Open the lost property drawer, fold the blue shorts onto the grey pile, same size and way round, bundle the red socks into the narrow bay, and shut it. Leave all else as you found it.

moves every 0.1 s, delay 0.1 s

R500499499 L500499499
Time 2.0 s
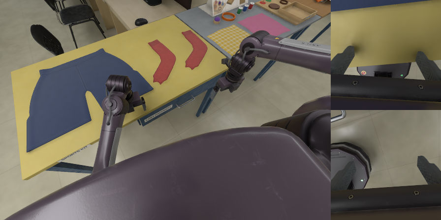C562 R576645349500600500593500537110e616548294 L461645322500600500593500536110e448620237 E478562

B498498501
B492492504
B484484508
B475476511
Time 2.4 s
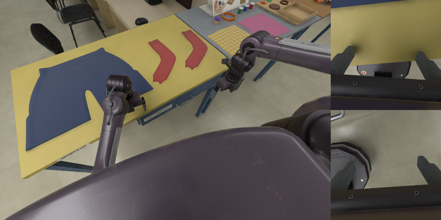C562 R578645349500600500593500537110e618548292 L462645321500600500593500536110e450620236 E478562

R502499497 B468470514
L501499498 B463464517
B460460519
B457457521
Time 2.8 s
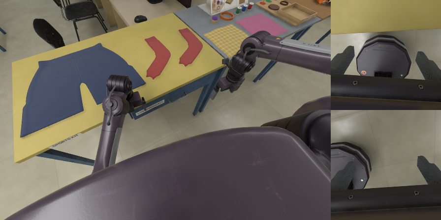C562 R577645349500600500593500536110e617548293 L461645322500600500593500536110e449620237 E478562

B455455522
B454455522
B455456521
B458458519
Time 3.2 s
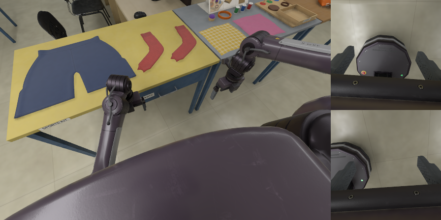C562 R576645349500600500593500536110e616548294 L461644322500600500593500536110e448620237 E478562

B461462518
B467468516
B473474513
B480480510
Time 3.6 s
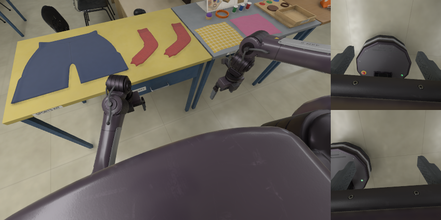C562 R576645349500600500593500537110e615548294 L460645322500600500593500536110e447620238 E478562

B487487506
hold
hold
hold
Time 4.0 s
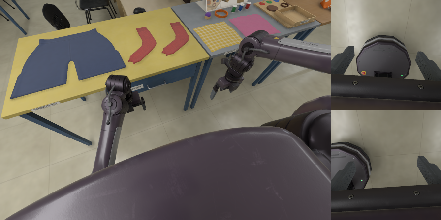C562 R576645349500600500593500537110e615548294 L460645322500600500593500536110e448620237 E478562

hold
hold
hold
hold
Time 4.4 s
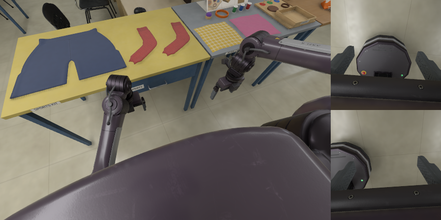C562 R576645349500600500593500536110e616548294 L461645322500600500593500536110e448620237 E478562

hold
hold
E508493
E530475
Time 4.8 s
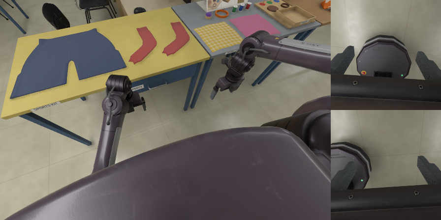C562 R577645348500600500593500536110e617548293 L461645322500600500593500536110e448620237 E479561

E554455
E565446
E554456
hold
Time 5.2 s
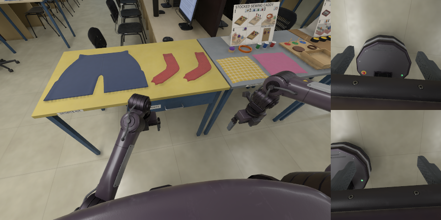C551 R602649324500600500599500513110e627552261 L483648326500600500599500513110e451624246 E492550

hold
hold
hold
hold
hold
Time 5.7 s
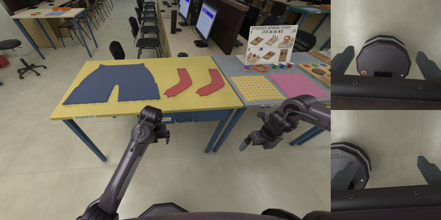C549 R607650319500600500600500508110e629553254 L488649326500600500600500508110e452625248 E495548

hold
L499499500501500500500
L498497504503501501500
L496493512507501503500
L495488520511502504500
L494483528515503505500
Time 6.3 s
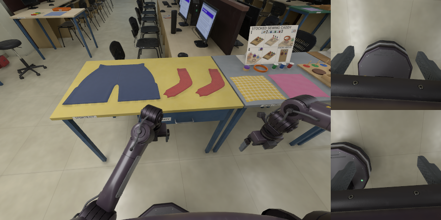C549 R607650319500600500600500508110e629553254 L487646331496599510600503506110e448624251 E495548

L494477534520504506500e480494519
L494472538523506507500e476491521
L496467540525508507500e471488525
L498463539526510506500e466483527
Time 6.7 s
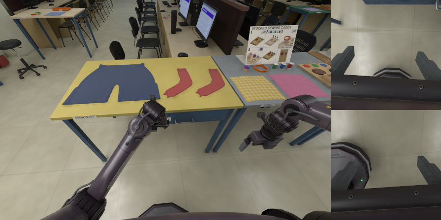C549 R607650319500600500600500508110e629553254 L485635348488590543599513500110e437620261 E495548

L501461537526512506500e462478527
L503462532525514505500e460473527
L502466525523516505500e458468525
L500472518519518505500e456463522
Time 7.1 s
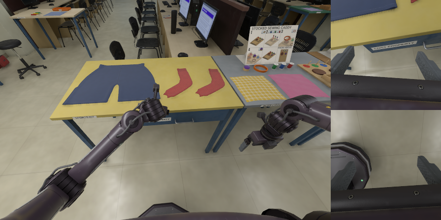C549 R607650318500600500600500508110e629553254 L486619363494566575596524486110e419608272 E495548

L494481511513518506500e456459517
L486491504507517506500e456454511
L475501497501515506500e457451505
L462510491495512506500e459451497
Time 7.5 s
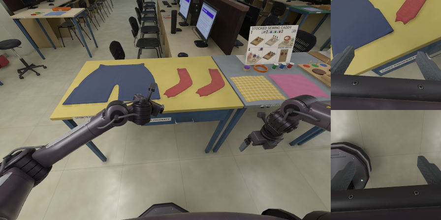C549 R607650318500600500600500508110e629553254 L481615365509556582587536466110e399588277 E495548

L450515485490507505500e461452490
L439517479486502504500e465453484
L430517472483497503500e470456478
L426516464480491502500e472461474
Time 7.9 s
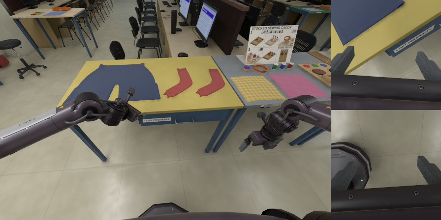C549 R607650318500600500600500508110e629553254 L455622356508572569583533456110e383567269 E495548

L425514457479487500500e477466470
L429511452479484498500e481472468
L437508448480482497500e485478468
L447505447481481496500e488485470
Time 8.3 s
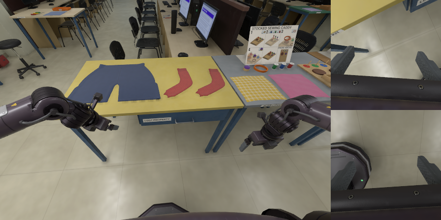C549 R607650318500600500600500508110e630553254 L424627336497590544593519468110e373554254 E495548

L456503447483481495500e491490471
L466502450485482495500e494494473
L475501455486483495500e496496477
Re499498503 L483501461488485495500e497497482
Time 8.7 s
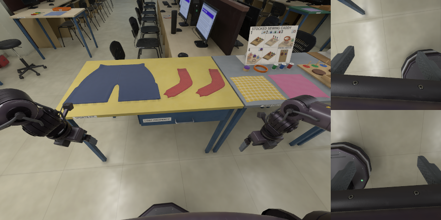C548 R607650319500600500600500508110e629553254 L408629314496598521600506493110e370552240 E495548

L489501469491488495500
L493500477493492496500
L496499485495495498500
L498500492498497499500
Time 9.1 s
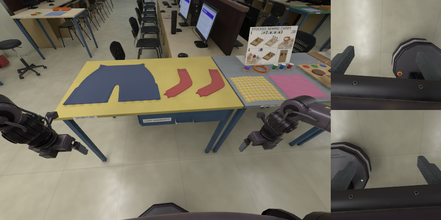C548 R607650319500600500600500508110e630553255 L404629304499600509600500507110e369552234 E495548

L500500497
hold
hold
R495501502502502502500
R490503505503505504495
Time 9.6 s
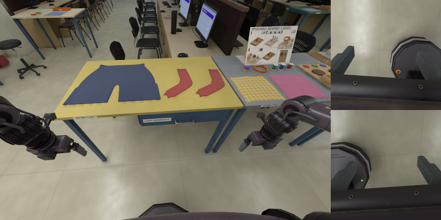C549 R607651319500600500600500508110e629553254 L404629303500600509600500508110e369552234 E495548

R487504506504507505500
R486505507505507505492
R485505508505507506500
R483505509506508507500
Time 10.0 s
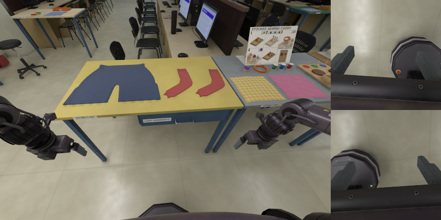C548 R601653322492599507600508498103e630554254 L404629303500600509600500508110e369552234 E495548

R481505509506509507496
R481506509506509507493
R481506511507509508500
R480506511507510508495
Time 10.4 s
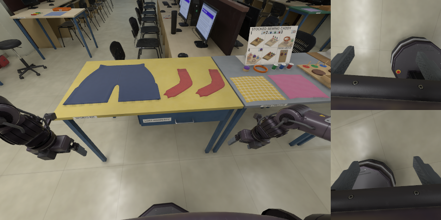C548 R593656327483597517597519486095e630554253 L404629303500600509600500508110e369552234 E495548

R479506512507511508500
R478507513508511509496
R478507513508511509500
R478507513508511509496
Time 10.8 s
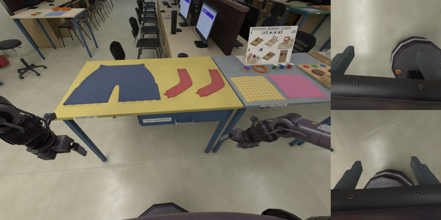C548 R584659333475592531590534473086e629555254 L404629303500600509600500508110e369552234 E495548

R477507513508511509500
R477507513509512509495
R478506513509512509500
R478506513508512509495
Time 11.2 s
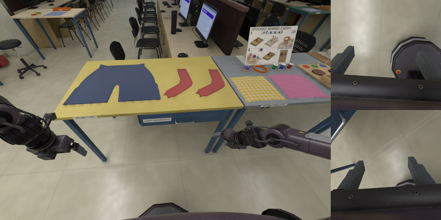C549 R573663339470583547578550463077e628558259 L404629303500600509600500508110e369552234 E495548

R478507514508512510500
R478507514509512510496e493516516
R478506513509512509500e492518516
R479506513508512509496
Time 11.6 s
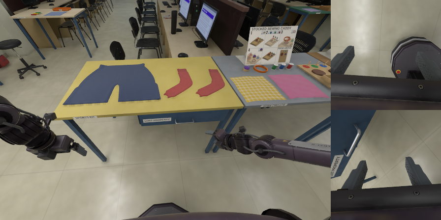C549 R564665346469572563562565456068e625563266 L404629303500600509600500508110e369552234 E495548

R479505514508511509500
R479506513508511509495
R480506512508511509500
R481506511508511508496
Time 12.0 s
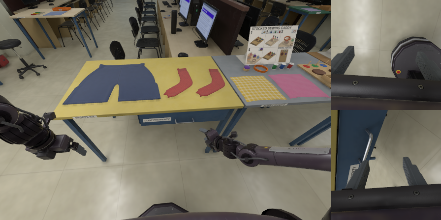C549 R554668352472559575545578455059e619573274 L404628303500600509600500508110e369552234 E495548

R481505511508511508500
R482505511507510508497e480530508
R483505510507510508500
R485505509507510507497
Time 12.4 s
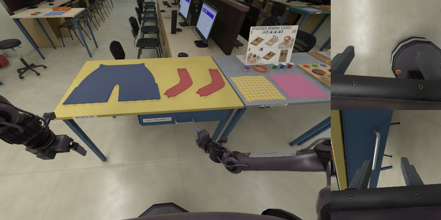C549 R546671357479547585527587459052e610585279 L404629303500600509600500508110e369552233 E495548

R485504509506509507500
R486504508505508507497
R487503507505507506500
R488503507505507505500e479524498
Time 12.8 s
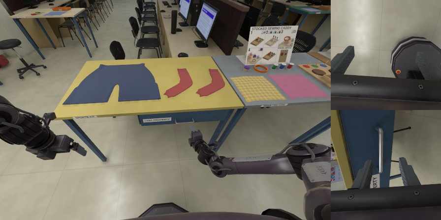C549 R539673361486538592512592464046e601595281 L404629303500600509600500508110e369552233 E495548

R490503506505507505500e480524495
R492503504504506504500e482519496
R495501503e489510498
R499500501501501501497
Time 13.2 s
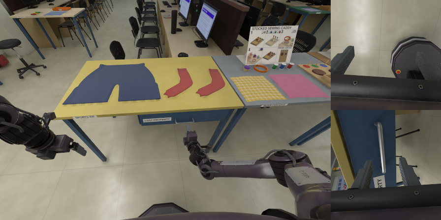C549 R535675364493531595503595469046e594603279 L404628303500600509600500508110e369552233 E495548

R501499499500500501497
hold
hold
hold
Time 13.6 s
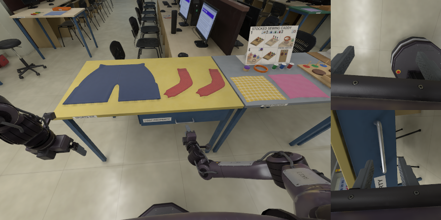C549 R535675364493531595502595469043e594603279 L404629303500600509600500508110e369552233 E495548

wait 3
R501499499
hold
R501499499
hold
hold
R501501505
R501502510500500500497
R500502514e494507498
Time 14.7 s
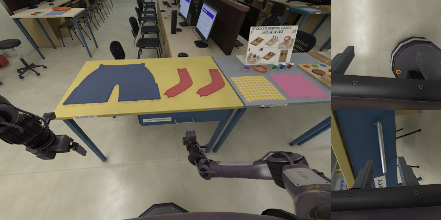C548 R535675366493531595502595469043e593603279 L404629303500600509600500508110e369552234 E495548

R499503517e492509495
R500503518500500499497e490509496
R500503519501500500495e489508498
R499503518e488509499
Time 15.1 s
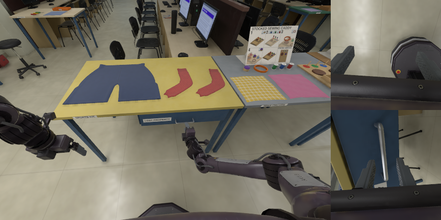C549 R535677374493531595503595469035e589607278 L404629303500600509600500508110e369552233 E495548

R500503517500500500500e488508499
R501502515e489506500
R500501512e490504501
R501501506
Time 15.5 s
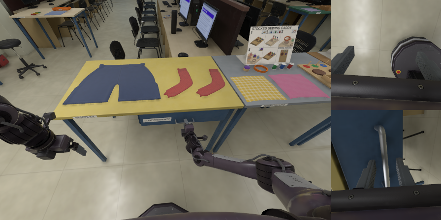C549 R535678382493531595503595470035e585610277 L404629303500600509600500508110e369552233 E495548

R501500501500500500497
hold
hold
R500499499500500500465
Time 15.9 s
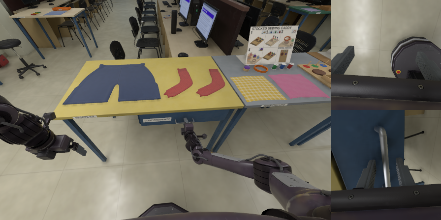C549 R535678383493531595503595469032e585610277 L404629303500600509600500508110e369552233 E495548

hold
hold
hold
hold
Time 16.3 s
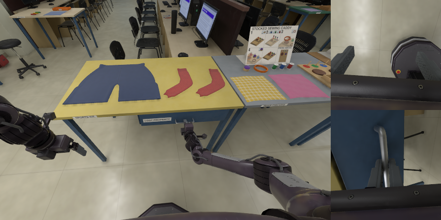C549 R534678382493531595503595469010e584610277 L404629303500600509600500508110e369552233 E495548

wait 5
R500498500
hold
hold
R501498496
R501498493e503503494
R501498489e504504491
R501498485e504503491
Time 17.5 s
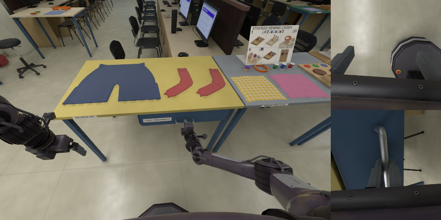C549 R535678381493531595503595469010e585610275 L404628302500600509600500508110e369552232 E495548

R501497484501499501500e504502492
R501497484
R501497481
R502498476
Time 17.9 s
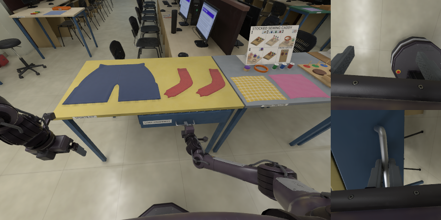C549 R535678376493531595503595469010e588611272 L404629302500600509600500508110e369552232 E495548

R502498472
R502498471
R502498472e511498492
R502498472
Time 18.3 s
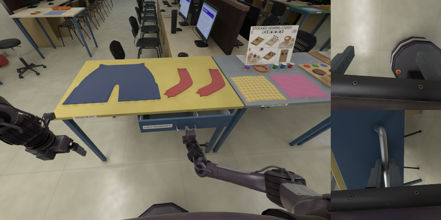C549 R536678366493531595503595470010e592611268 L404629302500600509600500508110e369552232 E495548

R502498473
R502498472
R502498472
R502498472
